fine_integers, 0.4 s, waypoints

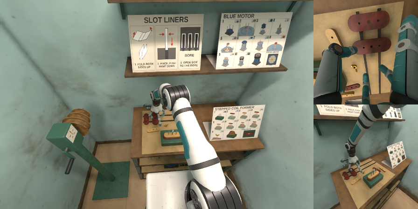R 704 134 910, 3 -2 -100, 48 -88 3, 76, tips 0 -46 146, 110 -35 132, 27 38 146, -27 37 146, -112 -36 130. Base. Camera 23 183 1805, 67 -5 -74, -7 -100 0
70409,13350,91005,30142,7745,411,7619,0,-4591,14606,11015,-3535,13177,2734,3768,14624,-2686,3713,14614,-11230,-3628,12950,0,0,0

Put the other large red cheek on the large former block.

73918,15345,87413,31350,2056,72,7625,0,-4600,14604,11335,-3660,12844,2760,3791,14630,-2721,3785,14589,-11173,-3679,13014,-21,-6,3
